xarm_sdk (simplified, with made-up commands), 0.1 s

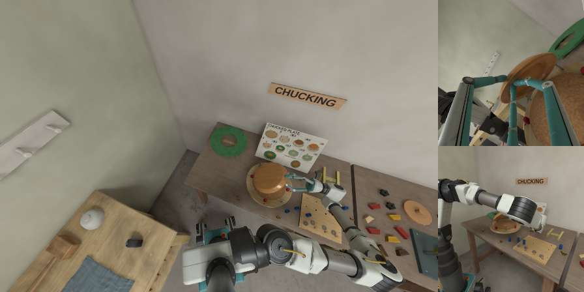R 307 -438 198, 42 90 10, 10 7 -99, 13, tips 0 -16 197, 2 11 196, -5 10 196. Base. Head -10 58. Camera 87 -25 1005, 52 -9 -85, -17 -98 -1
arm.set_servo_cartesian([307.3, -438.2, 197.8, -84.0, -3.4, -25.1])
arm.set_gripper_position(61)
arm.move_thumb(0.0, -16.2, 197.4)
arm.move_index(2.4, 10.6, 195.8)
arm.move_middle(-4.7, 9.8, 196.4)
base.move(0.0, 0.0, 0.0)
head.move(-10.0, 58.0)

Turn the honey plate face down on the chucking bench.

arm.set_servo_cartesian([305.7, -440.2, 185.1, -82.6, -4.4, -23.8])
arm.set_gripper_position(120)
arm.move_thumb(0.0, 10.7, 187.0)
arm.move_index(-20.1, -11.5, 181.1)
arm.move_middle(20.2, -11.3, 181.6)
base.move(0.1, 0.2, 0.0)
head.move(-9.9, 58.0)
